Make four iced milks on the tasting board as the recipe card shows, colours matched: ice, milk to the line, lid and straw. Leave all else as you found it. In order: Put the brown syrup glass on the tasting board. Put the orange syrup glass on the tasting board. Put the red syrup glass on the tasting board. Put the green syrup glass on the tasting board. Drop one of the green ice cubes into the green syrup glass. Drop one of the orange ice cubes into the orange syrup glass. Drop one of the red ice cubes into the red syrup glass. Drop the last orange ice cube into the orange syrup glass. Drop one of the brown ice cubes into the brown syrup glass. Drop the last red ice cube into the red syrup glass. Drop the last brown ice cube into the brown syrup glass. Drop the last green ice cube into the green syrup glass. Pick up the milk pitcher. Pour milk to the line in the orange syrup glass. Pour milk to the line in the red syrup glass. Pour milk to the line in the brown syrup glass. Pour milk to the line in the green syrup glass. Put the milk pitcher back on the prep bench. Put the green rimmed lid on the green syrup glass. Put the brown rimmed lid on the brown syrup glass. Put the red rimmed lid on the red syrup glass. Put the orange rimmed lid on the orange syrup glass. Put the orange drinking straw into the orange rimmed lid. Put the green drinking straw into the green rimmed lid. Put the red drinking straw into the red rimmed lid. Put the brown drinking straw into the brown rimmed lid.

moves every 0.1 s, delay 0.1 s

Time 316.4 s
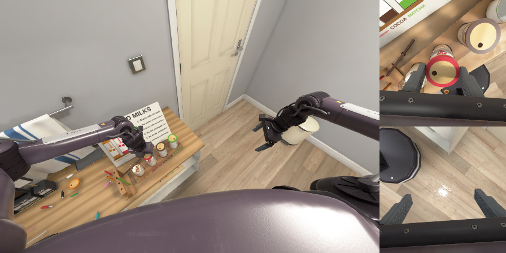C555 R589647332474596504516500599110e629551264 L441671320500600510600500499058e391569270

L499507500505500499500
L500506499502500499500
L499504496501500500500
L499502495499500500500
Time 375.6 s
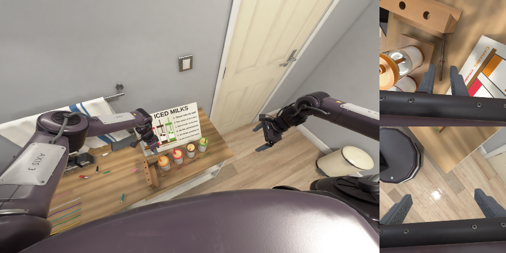C555 R589647332474596504516500599110e629551263 L448686329510597477438524574025e420568292

L499499499500500500500
hold
hold
hold
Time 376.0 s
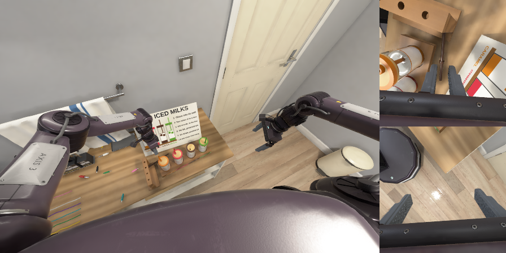C555 R589647332474596504516500599110e629551264 L448685329510597477438524574019e420568292

L501508497
L502516495
L502519494e510520496
L501518495
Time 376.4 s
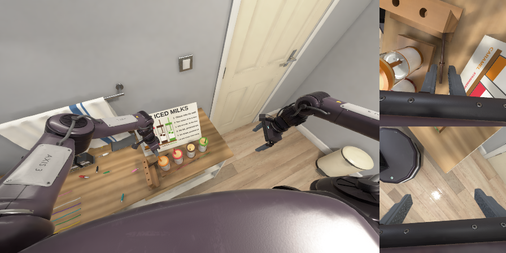C555 R589647332474596504516500599110e629551264 L449690328510597477438524574019e422571292

L501515494
L501513495
L500512495
L501512495
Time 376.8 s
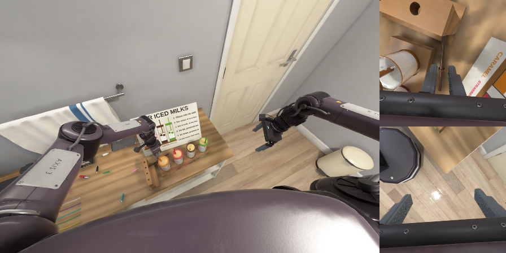C555 R589647332474596504516500599110e629551264 L449697327510597477438524574019e425577290

L501512496
L501512496
L501511496
L501510495
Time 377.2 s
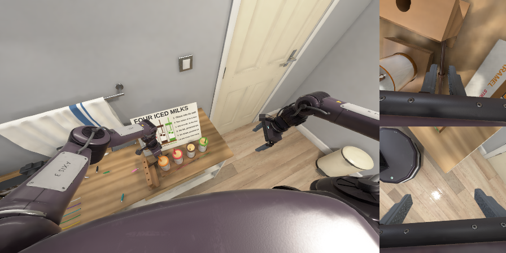C555 R589647332474596504516500599110e629551264 L450703326510597477438524574019e428581289

L499506497
hold
hold
L499500498501500500494
